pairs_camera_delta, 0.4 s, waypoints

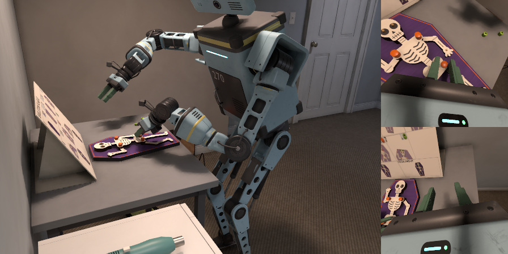R -405 -135 1461, -63 75 -19, -60 -32 73, 48. L -215 26 1345, -61 47 64, 57 -31 76, 23. Base. Camera 598, 2 -92 -39

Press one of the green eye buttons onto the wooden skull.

R: position x=-13 y=-37 z=+71 rotation rx=-0.6 ry=+7.7 rz=+3.2 grip=-17 | L: position x=-5 y=-41 z=+14 rotation rx=+0.2 ry=+1.1 rz=+0.6 grip=+7 | base forward=+0 left=+0 turn_left=+0.0
